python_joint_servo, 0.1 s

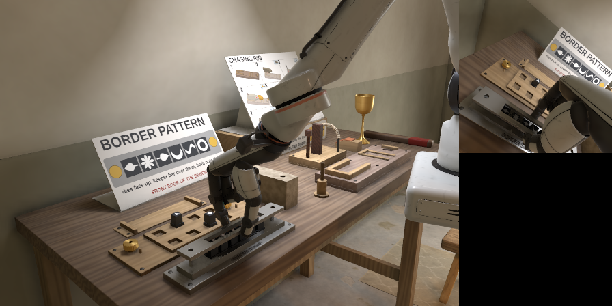R joints -55 26 111 -67 53 98, 475 393 62, -1 -1 -100, 96 -29 -1, 18, tips 22 38 177, 23 91 178, 9 64 89, -15 60 80, -31 59 73. Torso joints 506. Base. Camera 149 996 413, 46 -84 -29, -88 -48 -3
arm.servo_j([-0.967, 0.450, 1.936, -1.174, 0.920, 1.702])
arm.gripper.move(0.018)
arm.move_thumb(0.022, 0.038, 0.177)
arm.move_index(0.023, 0.091, 0.178)
arm.move_middle(0.009, 0.064, 0.089)
arm.move_ring(-0.015, 0.060, 0.080)
arm.move_little(-0.031, 0.059, 0.073)
torso.move(0.506)
base.move(0.000, 0.000, 0.000)

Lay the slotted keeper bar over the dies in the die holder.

arm.servo_j([-0.968, 0.458, 1.937, -1.180, 0.913, 1.714])
arm.gripper.move(0.003)
arm.move_thumb(0.025, 0.063, 0.170)
arm.move_index(0.026, 0.067, 0.170)
arm.move_ring(-0.015, 0.061, 0.079)
arm.move_little(-0.030, 0.059, 0.073)
